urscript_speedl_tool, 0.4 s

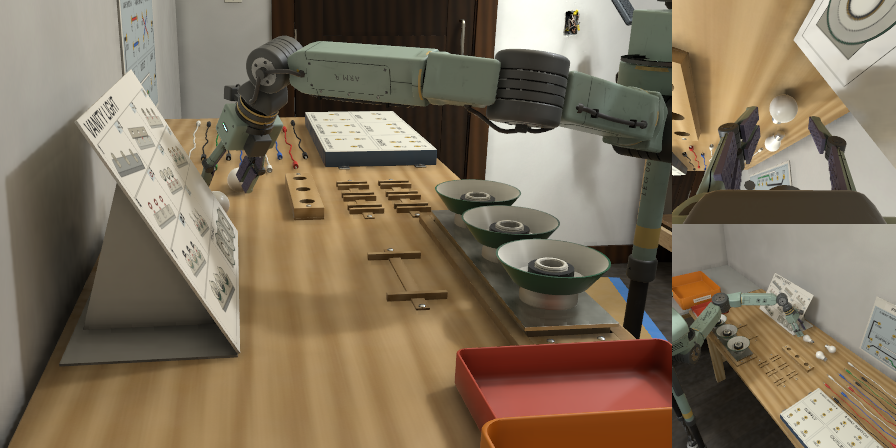R -180 326 1232, -39 82 43, -81 -8 -58, 64. Base. Camera 1253, 0 31 95, 100 -1 0

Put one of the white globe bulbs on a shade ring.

speedl(in_tool([-0.002, 0.001, 0.013, 0.03, 0.07, 0.04]), a=5)
rq_move(120)
set_base([0.000, 0.000, 0.000])
